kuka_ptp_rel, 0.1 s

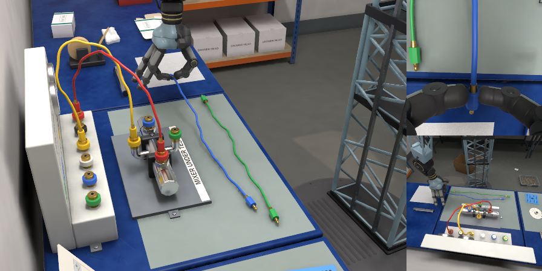R joints 12 75 -28 105 -88 -35 76, 548 -307 863, 9 11 -99, 99 -12 7, 8, tips 0 -18 156, 30 102 174, 0 14 159, -30 107 171. Torso joints 817. Base. Camera 998 957 1574, -33 -75 -57, -91 40 0

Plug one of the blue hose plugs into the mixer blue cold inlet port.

PTP_REL {A1 2.95, A2 -0.58, A3 0.85, A4 -0.89, A5 -0.92, A6 -4.41, A7 0.20}
GRIP(0.0)
